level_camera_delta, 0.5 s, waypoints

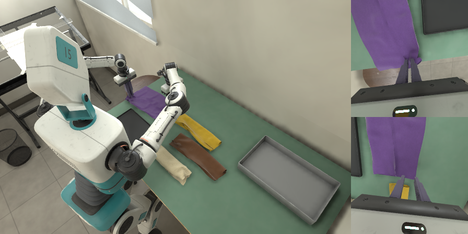R -81 977 943, 0 100 0, 73 0 68, 34. L -367 990 1060, 0 100 0, -73 0 -68, 9. Base. Camera 1025, -6 76 65, 100 7 0

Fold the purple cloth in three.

R500500500500500500500 L500516500500500500503 B500500500
